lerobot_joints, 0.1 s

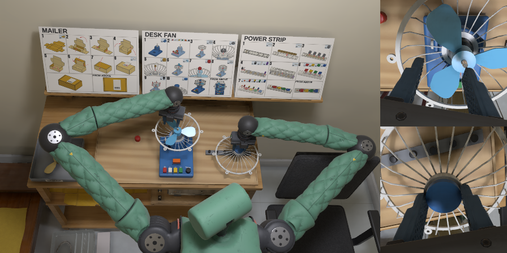R joints 109 51 -94 134 -74 89 -97, 530 -150 148, 0 0 -100, -2 -100 0, 43. L joints 130 49 -111 122 117 -86 54, 608 182 240, 0 0 -100, -22 -98 0, 50. Torso joints 507. Camera -361 220 1762, 53 -7 -85, -2 -100 7
{"right_j1.pos": 109.0, "right_j2.pos": 51.1, "right_j3.pos": -94.1, "right_j4.pos": 133.9, "right_j5.pos": -74.3, "right_j6.pos": 89.4, "right_j7.pos": -96.8, "right_grip.pos": 39, "left_j1.pos": 130.0, "left_j2.pos": 49.1, "left_j3.pos": -111.1, "left_j4.pos": 121.6, "left_j5.pos": 116.5, "left_j6.pos": -85.7, "left_j7.pos": 54.0, "left_grip.pos": 46, "t1.pos": 507.3}

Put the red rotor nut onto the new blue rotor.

{"right_j1.pos": 109.1, "right_j2.pos": 51.0, "right_j3.pos": -94.0, "right_j4.pos": 133.8, "right_j5.pos": -74.2, "right_j6.pos": 89.5, "right_j7.pos": -96.8, "right_grip.pos": 30, "left_j1.pos": 130.8, "left_j2.pos": 52.9, "left_j3.pos": -112.4, "left_j4.pos": 120.5, "left_j5.pos": 115.6, "left_j6.pos": -87.8, "left_j7.pos": 52.6, "left_grip.pos": 46, "t1.pos": 506.2}
